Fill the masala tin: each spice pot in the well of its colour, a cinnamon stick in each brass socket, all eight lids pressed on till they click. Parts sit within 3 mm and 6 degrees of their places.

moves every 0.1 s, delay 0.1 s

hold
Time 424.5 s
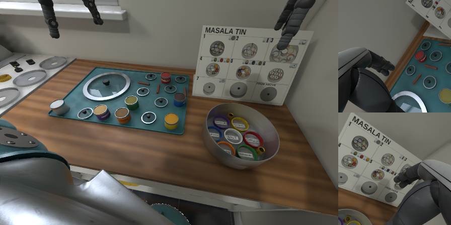C551 R563523321499600500550501587096t515488623i524605624m506606625e594517259 L449525340500600500449500414096t515512623i521394624m504394625e388525297 E531550

hold
Ri501500500
Ri502500500m501500500
Rm502500500
hold
hold
Ri501500500
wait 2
R500496499 L500497499
R499488498e497491498 L499489498e497486494
R498479498e494483496 L499480498e495473488
R498473498501500500500e491480497 L498473498501500499500e494464484
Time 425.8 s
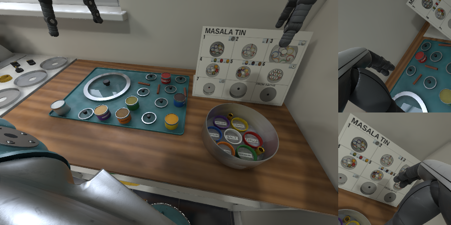C551 R564522322499600500550501586096t515488623i524605624m506606625e594517259 L449524341500600500449500414096t515512623i521394624m504394625e388525297 E531550

R499474499e490481497 L499474499e495462484
R501478501e491482497 L501477501500500500500e496464487
R501481501e492483497 L501480502e497466489
R501486502e494486497 L501485502e497471491
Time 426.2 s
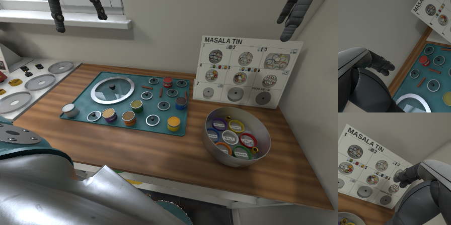C551 R566521326499600500550500586096t515488623i524605624m506606625e592519262 L452523345500600500449500414096t515512623i521394624m504394625e388519295 E531550

R501493502499500500500e496493499 L501492502500500500500e498482494
R501499502
hold
hold
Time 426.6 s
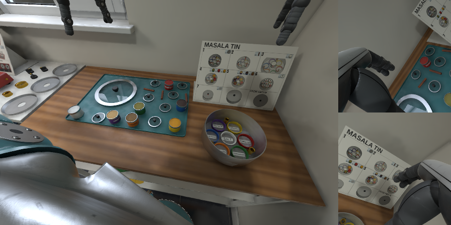C551 R567524328499600499550501586096t515488623i524605624m506606625e592520263 L453526347500600500449500414096t515512623i521394624m504394625e389516294 E531550

hold
hold
B499503502
B497513509
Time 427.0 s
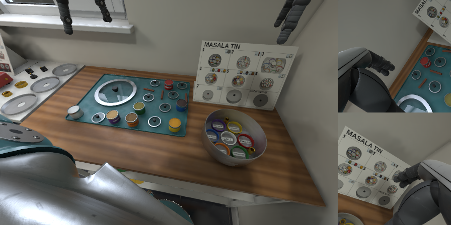C551 R567523328499600499550501586096t515488623i524605624m506606625e591520263 L453525347500600500449500414096t515512623i521394624m504394625e389516294 E531550

B492528518
B488541527
B486548532
B486548532
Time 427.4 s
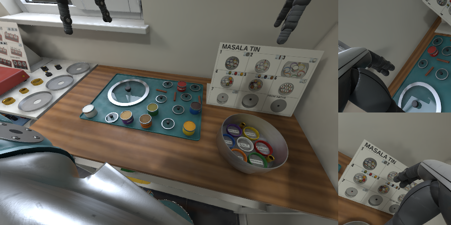C551 R567523328499600499550501586096t515488623i524605624m506606625e595520261 L453525347500600500449500414096t515512623i521394624m504394625e393516294 E531550

L501500500 B488541527
B492528519
B497512509
B500503509
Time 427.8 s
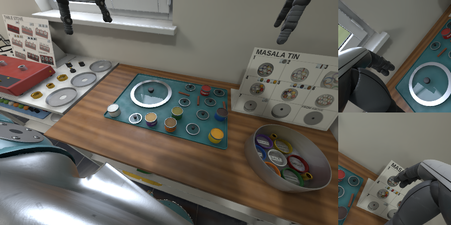C551 R567523328500600499550501586096t515488623i524605624m506606625e593520263 L453525347501600500449500414096t515512623i521394624m504394625e391516294 E531550

B501505519
B501512534
B500519548
B500524559
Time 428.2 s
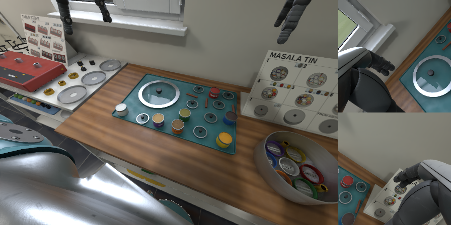C551 R567523328499600500550501586096t515488623i524605624m506606625e593520261 L453525347500600500449500414096t515512623i521394624m504394625e391516295 E531550

B500526566
B500528570
B500529573
B500528572
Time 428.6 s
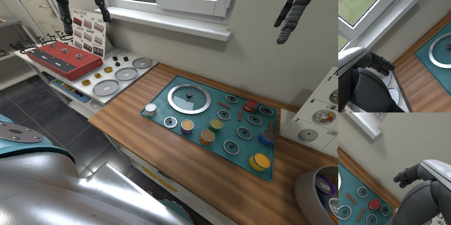C551 R567523328499600499550501586096t515488623i524605624m506606625e594520260 L453525347500600500449500414096t515512623i521394624m504394625e392516296 E531550

B500526567
B501523559
B501519549
B500514538
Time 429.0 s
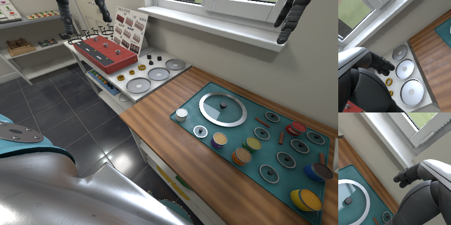C551 R567523328500600499550501586096t515488623i524605624m506606625e593520261 L453525347500600500449500414096t515512623i521394624m504394625e391516295 E531550

B500509524
B500504510
hold
hold
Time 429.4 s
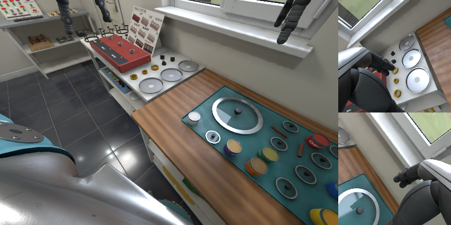C551 R567523328500600499550501586096t515488623i524605624m506606625e592520263 L453525347500600500449500414096t515512623i521394624m504394625e389516294 E531550

hold
hold
hold
hold
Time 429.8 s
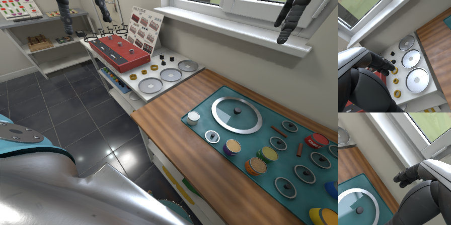C551 R567523328499600499550501586096t515488623i524605624m506606625e592520263 L453525347500600500449500414096t515512623i521394624m504394625e389516294 E531550

R505503494500497500500t500502501i500494501m500497500e511502494
R511509489500494500500t500508501i500489501m500492500e523503487
R517522484501491500500t500512501i500486501m500488500e536511479
R519535481501489500500t500513501i500488500m500488500e543515471
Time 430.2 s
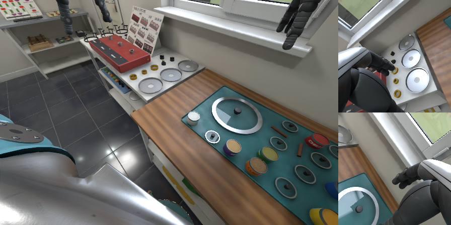C551 R570526325500600500545500589093t515491624i524597626m506601625e596521261 L453525347500600500449500414096t515512623i521394624m504394625e389516294 E531550

R520544480500488500500t500510501i500489500m500488500e544517465
R519546479500488500500t500505499i500489500m500488500e539522464
R519546478500489500500t500502498i500489500m500488500e533530466
R519545478500489500500t500507499i500488500m500488500e529534465
